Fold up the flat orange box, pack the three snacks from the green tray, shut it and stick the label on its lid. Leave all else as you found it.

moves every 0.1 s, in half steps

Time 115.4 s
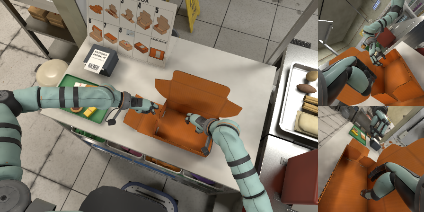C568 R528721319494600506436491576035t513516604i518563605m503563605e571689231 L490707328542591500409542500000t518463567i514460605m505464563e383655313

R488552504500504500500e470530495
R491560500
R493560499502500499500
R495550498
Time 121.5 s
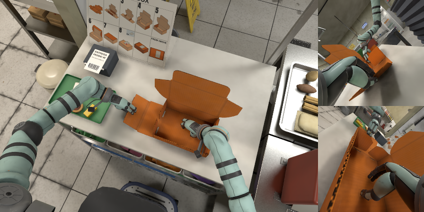C568 R526740320495600506437492577034t513516604i518563605m503563605e563696231 L464736339543589485416546529000t513466603i517455604m504453605e387685300

Li499522487
hold
hold
hold
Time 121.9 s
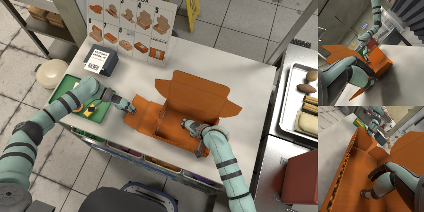C568 R526740320495600506437492577034t513516605i518563605m503563605e563696231 L464735339544589485416546529000t514466603i518455605m507453605e387685300

L502494499
Rt501496500 L505484497
L507478496
L507474496501500502500
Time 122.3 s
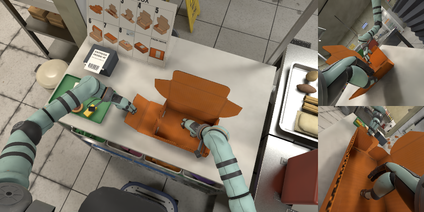C568 R526740320495600506436492577034t513516605i518563605m503563605e563696231 L465733339543589485416546529000t514466603i518456604m507454605e386684300

L509474495
Rt500497501 L512474496
L512474496
L511474494
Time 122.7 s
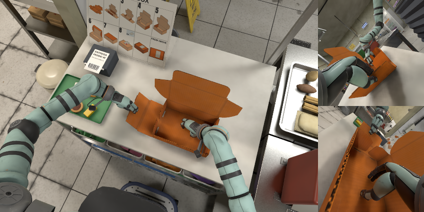C568 R526740320495600506436493577035t513515604i518563605m503563605e563696231 L468728338543589485416545529000t514465603i518456604m507455605e384683301

L512474496m497514492
L512472496
L515470494
L518470495501500502500
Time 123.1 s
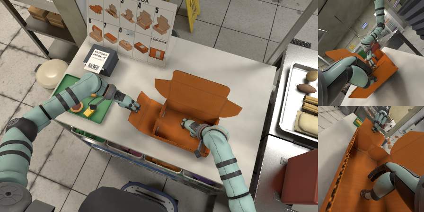C568 R526740320495600506436493577035t513515604i518563605m503563605e563696231 L470723336543589485416545529000t513464603i518455604m504455605e384681302

Rt500497501 L520470494
L523470492500500504500
L528470490502500508500
L533468490505500513500t506472483m501513492
